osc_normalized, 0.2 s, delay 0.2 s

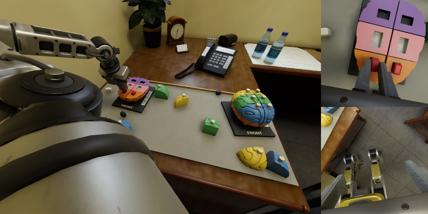R 299 -165 1103, 0 0 -100, 0 -100 0, 110. L 244 577 855, 26 18 -95, 58 -81 0, 15. Base. Head 54 45. Camera 87 66 1231, 41 58 -71, 81 -58 0

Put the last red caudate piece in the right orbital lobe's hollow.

[0.000, 0.000, 0.000, 0.000, 0.000, 0.000, -1.00, 0.001, 0.000, -0.027, 0.000, 0.000, 0.000, 1.00, 0.000, 0.000, 0.000, 0.000, 0.000]
